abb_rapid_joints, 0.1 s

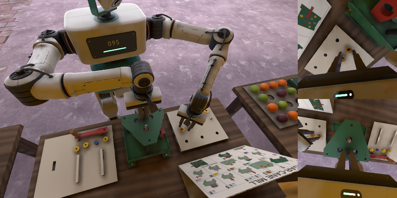R joints 100 6 -90 88 -80 91 -92, 417 39 231, 0 0 -100, -10 -100 0, 12. L joints 95 48 -119 97 90 -65 3, 467 270 54, 0 1 -100, -72 -69 -1, 42. Torso joints 386. Base. Camera 688 -46 760, -54 22 -81, 35 94 2
T_ROB_R: MoveAbsJ [100.1,6.4,-90.4,88.3,-80.0,91.0,-92.3], vmax, fine, tool0;
T_ROB_R: g_MoveTo 11.7;
T_ROB_L: MoveAbsJ [95.5,47.7,-118.7,97.4,90.3,-65.4,2.6], vmax, fine, tool0;
T_ROB_L: g_MoveTo 41.7;
Set_torso [386.4];
Set_base [0.0,0.0,0.0];

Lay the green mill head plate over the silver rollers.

T_ROB_R: MoveAbsJ [100.1,6.4,-90.5,88.8,-80.4,90.8,-92.0], vmax, fine, tool0;
T_ROB_R: g_MoveTo 0.2;
T_ROB_L: MoveAbsJ [95.5,47.8,-118.7,97.5,90.3,-65.4,2.7], vmax, fine, tool0;
Set_base [0.1,0.0,0.0];
